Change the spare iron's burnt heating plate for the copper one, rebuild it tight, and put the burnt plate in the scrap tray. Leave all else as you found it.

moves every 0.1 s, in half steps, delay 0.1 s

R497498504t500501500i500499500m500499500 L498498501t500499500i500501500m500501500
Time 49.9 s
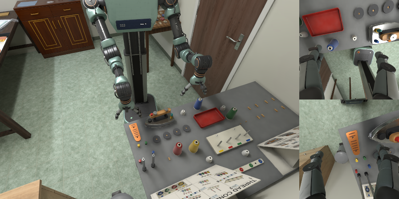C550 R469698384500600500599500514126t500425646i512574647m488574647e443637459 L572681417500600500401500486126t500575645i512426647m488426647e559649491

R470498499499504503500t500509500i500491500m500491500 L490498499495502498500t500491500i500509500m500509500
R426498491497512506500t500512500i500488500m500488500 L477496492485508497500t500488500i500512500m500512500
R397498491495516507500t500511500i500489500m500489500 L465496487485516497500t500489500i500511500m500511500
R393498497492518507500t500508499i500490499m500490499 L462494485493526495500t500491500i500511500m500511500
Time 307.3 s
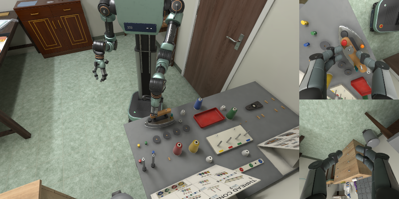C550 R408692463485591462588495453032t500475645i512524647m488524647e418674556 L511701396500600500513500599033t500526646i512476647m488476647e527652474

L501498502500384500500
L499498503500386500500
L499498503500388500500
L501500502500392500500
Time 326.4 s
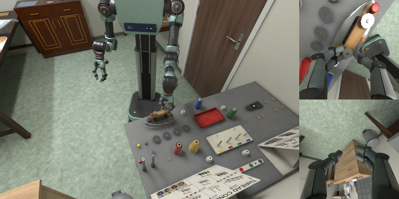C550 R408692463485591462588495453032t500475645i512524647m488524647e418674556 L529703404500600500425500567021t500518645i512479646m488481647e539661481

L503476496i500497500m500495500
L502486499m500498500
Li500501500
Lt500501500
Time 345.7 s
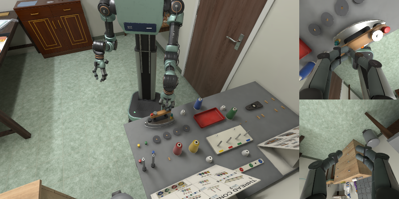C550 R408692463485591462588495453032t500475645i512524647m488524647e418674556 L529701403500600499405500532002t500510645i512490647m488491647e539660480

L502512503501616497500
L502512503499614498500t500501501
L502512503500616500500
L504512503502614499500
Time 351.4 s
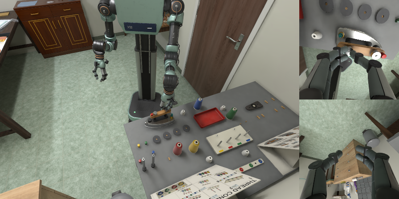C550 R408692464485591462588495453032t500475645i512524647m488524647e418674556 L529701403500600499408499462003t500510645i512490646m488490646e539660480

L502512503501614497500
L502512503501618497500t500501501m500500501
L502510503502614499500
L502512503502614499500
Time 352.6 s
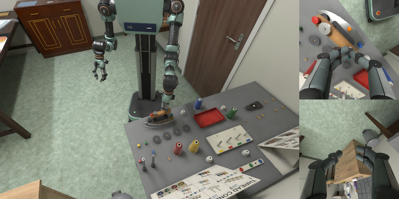C550 R408692464485591462588495453032t500475645i512524647m488524647e418674556 L529702403500600500551500586002t500511645i512491646m488492647e539660480

L503512501500616500500
L503512501500614500500
L503512501500616500500m500497501
L501512502500616500500
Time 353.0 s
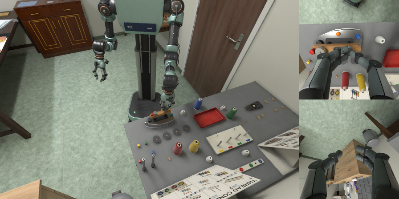C550 R408691464485591462588495453032t500475645i512524647m488524647e418674556 L529702403500600499598500519002t500510645i512491646m488491647e539660480

L501512502500614500500t500502502i500499500m500497501
L501512502500614500500
L501512502500616500500m500497501
L499512503500614500500
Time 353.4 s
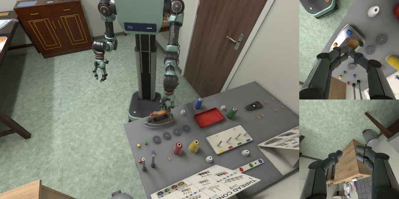C550 R408691464485591462588495453032t500475645i512524647m488524647e418674556 L530702403500600499579500439002t500509645i512490646m488490647e539660480

L499512503502614499500
L497512504502608499500t500504502
L497512504502568499500
L498512505501526502500
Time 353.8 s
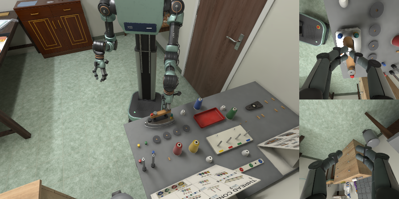C550 R408691463485591462588495453032t500475645i512524647m488524647e418674556 L530702403500600499515499401002t500509646i512490646m488490647e539660480

Lt500505501
hold
L500512504502502499500
L499504503t500505502i500500501
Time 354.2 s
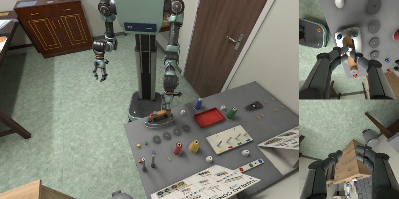C550 R408691463485591462588495453032t500475645i512524647m488524647e418674556 L530702403500600499510499401002t500510645i512490646m488491646e539660481

L499498503502494499500
L499496503501456502500
L499498503501414502500t500501500
L502498503500394500500t500497499
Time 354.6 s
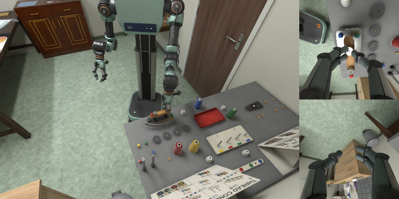C550 R408692463485591463588495453032t500475645i512524647m488524647e418674556 L529701403500600500541500409007t500514647i512490647m488489647e539660481

L500498504500386500500
L499498503500388500500m500501500
L500498500501388502500m500502499
L500498500501386502500
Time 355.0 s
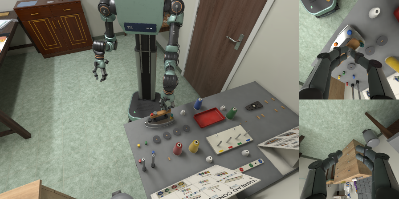C550 R408691463485591462588495453032t500475645i512524647m488524647e418674556 L529701403500600500592500460005t500511646i512490647m488489647e539661481

L501498502500388500500
L502498503500386500500
L502498503500388500500
L501500502500390500500
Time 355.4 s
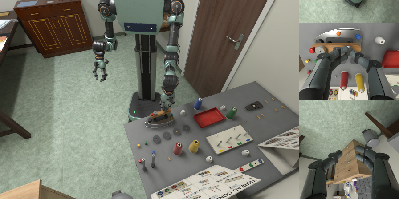C550 R408691463485591462588495453032t500475645i512524647m488524647e418674556 L529701403500600500591500542004t500511646i512490647m488490646e539660480

L501500502498388501500
L501498502498386501500
L501498502500388500500
L501498502501388502500
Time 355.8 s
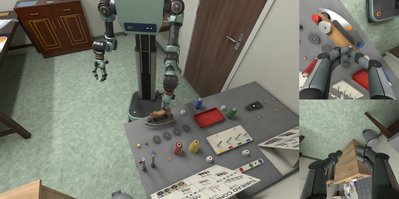C550 R408691463485591462588495453032t500475645i512524647m488524647e418674556 L530701403500600499530501595004t500511646i512491647m488490646e539661481

L499498503501388502500
L501498502500386500500
L501498502500386500500
L499498503500390500500
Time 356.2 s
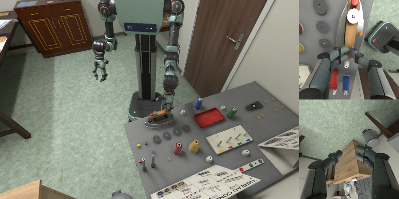C550 R408692463485591462588495453032t500475645i512524647m488524647e418674556 L530701403500600500449500586004t500511646i512491647m488490646e539660480

L499498503500388500500
L501498502498388501500
L501498502498388501500
L501498502500390500500
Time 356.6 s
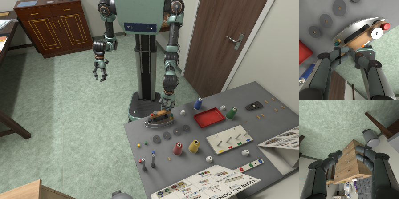C550 R408692463485591462588495453032t500475645i512524647m488524647e418674556 L529701403500600499402500519004t500511646i512491647m488490646e539661481

L501498502500390500500
L501498502501390502500
L499500503501396502500
L501506502500432500500
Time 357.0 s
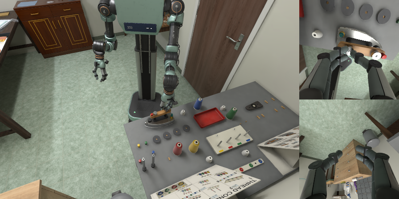C550 R408692463485591462588495453032t500475645i512524647m488524647e418674556 L530701403500600500419499442004t500511646i512491647m488490646e539660481

L501512502500482500500
L502512503500544500500
L502512503500590500500
L501512502502610499500
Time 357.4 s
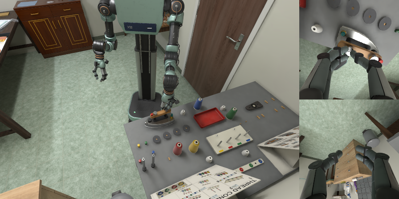C550 R408691464485591462588495453032t500475645i512524647m488524647e418674556 L529702403500600499418499443003t500511645i512491647m488490646e539660481

L502512503501614497500
L502512503501616497500
L502512503502616499500
L502512503502616499500i500500499
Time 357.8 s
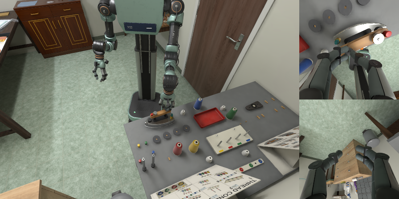C550 R408692464485591462588495453032t500475645i512524647m488524647e418674556 L529702403500600499403500522003t500510645i512490647m488490646e539660481

L502512503502616499500
L502512503502616499500
L505512504502614499500i500500501
L506512503499616498500i500500501
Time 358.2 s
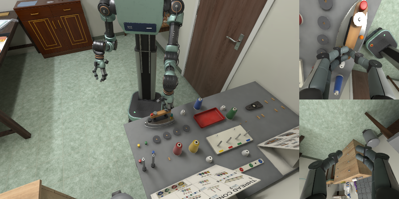C550 R408692463485591462588495453032t500475645i512524647m488524647e418674556 L529702403499600499451500587002t500510645i512491646m488491646e539660480

L505512502499616498500m500500501
L505512502499614498500t500501501
L505512502500614500500
L505514502502614499500
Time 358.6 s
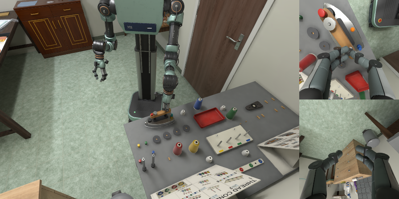C550 R408692464485591462588495453032t500475645i512524647m488524647e418674556 L529702403499600499542501591003t500511645i512491647m488491647e539660480

L504514503501616497500
L503514501499616498500m500499500
L504514500500614500500i500499500
L504514500500616500500
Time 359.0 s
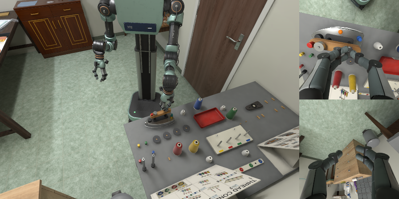C550 R408691464485591462588495453032t500475645i512524647m488524647e418674556 L529702403500600499596500528002t500511645i512491646m488491647e539660480

L503514501500614500500
L502512499500614500500
L500512500502614499500
L500512500502616499500
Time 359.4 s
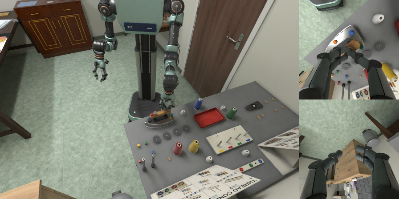C550 R408691464485591462588495453032t500475645i512524647m488524647e418674556 L530702403500600499585499448002t500510645i512491646m488490646e539660480

L500512500500614500500t500502501
L499512503500614500500
L499512503500608500500
L499512503502570499500
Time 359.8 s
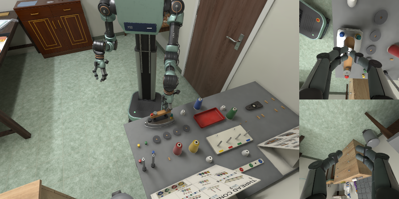C550 R408691464485591462588495453032t500475645i512524647m488524647e418674556 L530702403500600499530499405002t500510645i512490646m488491646e539660481

L499512503503528501500i500500501
hold
Lt500503502
L500512504500502500500m500499501
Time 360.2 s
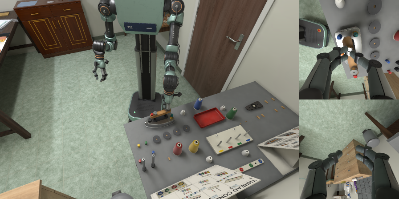C550 R408691463485591462588495453032t500475645i512524647m488524647e418674556 L530702403500600499510499401002t500510645i512490646m488491646e539660480

L500506504
L500500504500494500500
L499498503501456502500
L499498503501414502500t500503501
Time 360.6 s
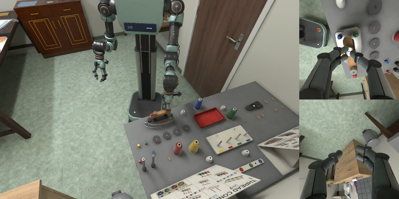C550 R408692463485591462588495453032t500475645i512524647m488524647e418674556 L529702403500600499517499401003t500510646i512490647m488490647e539661481

L502500503501392502500
L502498503500388500500t500500499m500501499
L501498502500390500500t500498499
L500500500501388502500t500498499
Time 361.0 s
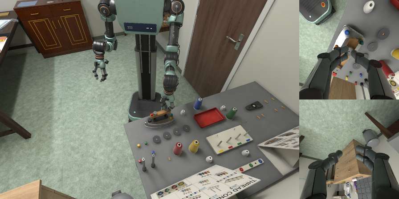C550 R408691463485591462588495453032t500475645i512524647m488524647e418674556 L530702403500600499582500442005t500512646i512491647m488490647e539661481

L500500500501388502500
L501498502500388500500
L499498503500388500500i500499500
L499498503500388500500
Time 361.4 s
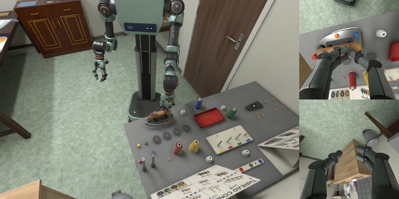C550 R408691463485591462588495453032t500475645i512524647m488524647e418674556 L530702403500600500598500522003t500511646i512491647m488491646e539660481

L501498502500390500500
L501498502500388500500
L502500503498388501500
L501500502498386501500
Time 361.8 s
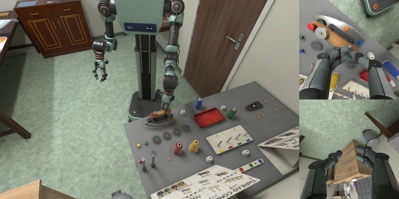C550 R408691463485591462588495453032t500475645i512524647m488524647e418674556 L529702403500600500550500587003t500511646i512490647m488491646e539660480

L501498502501388502500
L501498502501388502500
L501498502500388500500
L499498503500388500500
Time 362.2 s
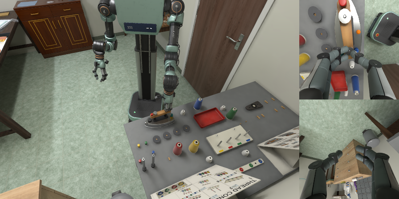C550 R408692463485591462588495453032t500475645i512524647m488524647e418674556 L530702403500600500468500595003t500511646i512490647m488491646e539660480

L499498503498388501500
L501498502498386501500
L501498502500388500500
L501498502500388500500
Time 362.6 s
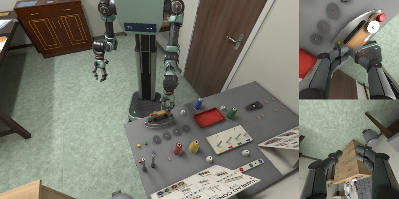C550 R408691463485591462588495453032t500475645i512524647m488524647e418674556 L530702403500600499405500530003t500511646i512490647m488491646e539661481

L501500502501388502500
L501500502501388502500
L501498502500388500500
L499500503500396500500
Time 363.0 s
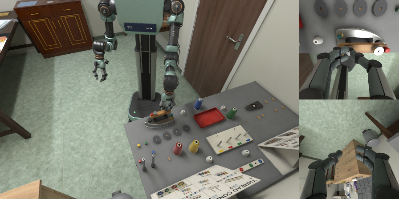C550 R408692463485591462588495453032t500475645i512524647m488524647e418674556 L530702403500600500414500449003t500511646i512490647m488491646e539660481

L499506503500436500500
L501512502500484500500
L501514502500542500500
L502514503502588499500
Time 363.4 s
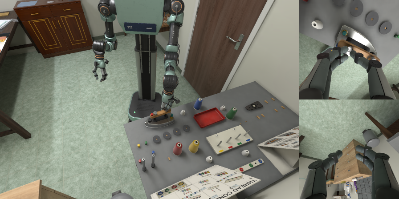C550 R408691464485591462588495453032t500475645i512524647m488524647e418674556 L529702403500600499423499437002t500510645i512490646m488491646e539660481

L502512503502610499500
L502512503502614499500
L502512503502616499500m500499501
L502512508502614499500i500500501
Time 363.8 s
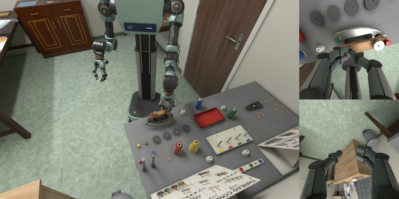C550 R408692463485591462588495453032t500475645i512524647m488524647e418674556 L529702402500600499401500513002t500510645i512490647m488491646e539660480

L503512510502614499500t500502501i500501500
L505512509501616497500i500501500
L506512506501616497500m500496502
L506512506502614499500t500504502
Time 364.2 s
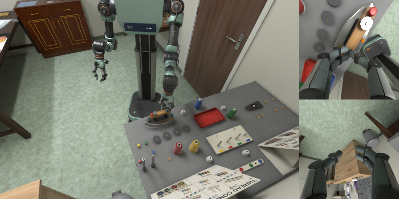C550 R408692463485591462588495453032t500475645i512524647m488524647e418674556 L529702403499600498435501576000t500509644i512490647m488493646e539660481

L508512507502614499500
L507512505501616497500m500495502
L509512504501616497500t500505503
L506512503501616497500m500494502
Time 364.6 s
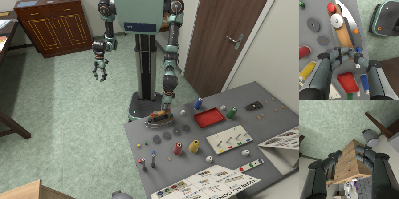C550 R408692464485591462588495453032t500475645i512524647m488524647e418674556 L529702403500600499512501599000t500509644i512491647m488493646e539660481

L506514503502616499500
L506514503500616500500t500506503m500494502
L508514502500616500500
L507514501501616497500t500507503
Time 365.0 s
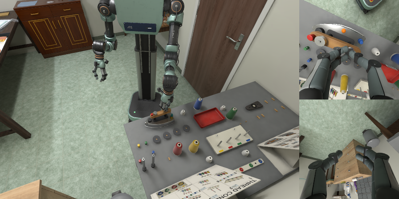C550 R408692464485591462588495453032t500475645i512524647m488524647e418674556 L529702403499600499582501558000t500508645i512491647m488491646e539660481

L505514502501616497500t500508503
L504514503500616500500i500501499
L504514503500614500500t500509503
L505514502502614499500
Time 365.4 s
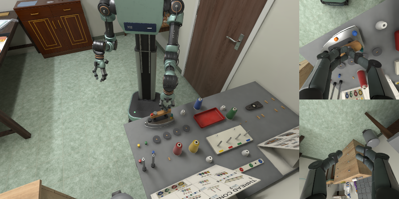C550 R408691464485591462588495453032t500475645i512524647m488524647e418674556 L529702403500600499597500477001t500509645i512490647m488491646e539660481

L504514503502614499500i500502499
L503514501502616499500t500509504
L503514501500614500500t500509504
L501514502500608500500i500504499m500494503
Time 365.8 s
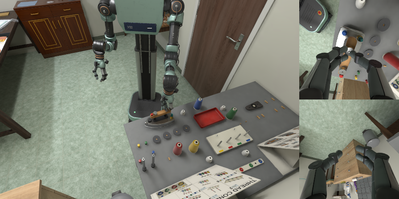C550 R408691464485591462588495453032t500475645i512524647m488524647e418674556 L529702403500600499549499413003t500510645i512488647m488491646e539660480

L501508502502570499500i500504498
L499502503502528499500t500509503i500504498
L498502501i500503499
L499502503t500500499i500500501
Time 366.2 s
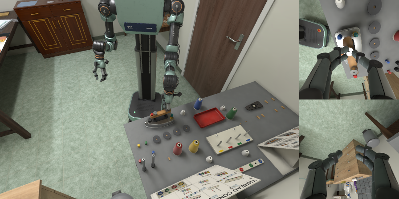C550 R408692463485591463588495453032t500475645i512524647m488524647e418674556 L530702403500600499511499401009t500517648i512492646m488489647e539660480

Lt500494498i500498501m500497501
Lt500493498m500498501
L500502504500496500500t500499498i500494500m500493500
L499500503500456500500t500510499i500487500m500483500
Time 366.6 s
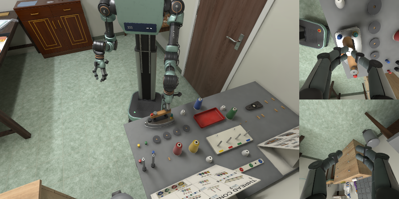C550 R408691463485591462588495453032t500475645i512524647m488524647e418674556 L530702403500600499511499401006t500512646i512491646m488489647e539660480

L499500503500412500500t500513499i500486500m500478499
L499498503500392500500t500511500i500489500m500485499
L499496503500388500500m500497499
L501494502500386500500m500504500
